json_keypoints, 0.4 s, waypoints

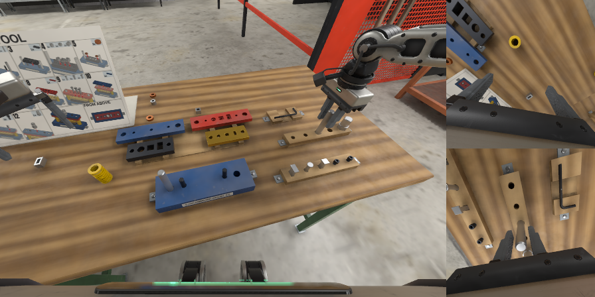R 498 -317 938, 0 0 -100, 97 24 0, 31. L 359 411 1011, 0 0 -100, -77 64 0, 110. Base. Head 0 52. Camera 115 0 1283, 62 0 -79, 0 -100 0
{"right": {"points": [498.0, -317.6, 1057.8, 473.1, -323.5, 937.7, 522.9, -310.9, 937.8]}, "left": {"points": [358.4, 410.7, 1131.2, 308.8, 452.4, 1011.1, 408.4, 368.9, 1011.4]}, "base": [0.0, 0.0, 0.000], "head": [0.001, 0.908]}

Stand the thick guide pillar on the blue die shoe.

{"right": {"points": [498.2, -317.4, 1050.9, 473.1, -323.4, 930.9, 523.0, -310.9, 930.9]}, "left": {"points": [358.4, 411.0, 1131.4, 308.9, 452.6, 1011.3, 408.5, 369.1, 1011.6]}, "base": [-0.2, 0.1, 0.000]}
